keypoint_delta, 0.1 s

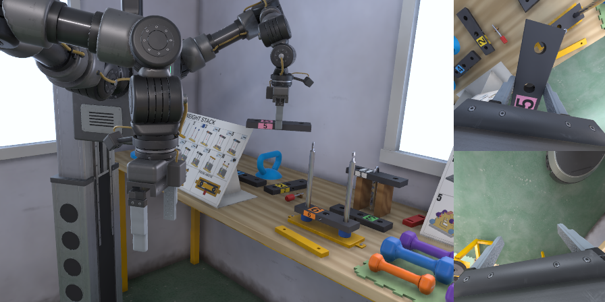R -105 292 628, 0 100 0, 24 0 97, 110. L 171 238 1293, 0 100 1, -13 1 -99, 56. Base. Camera 1308, 1 25 97, 100 -3 0

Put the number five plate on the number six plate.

R500501499500499501500499501 L534484474490500511512501485
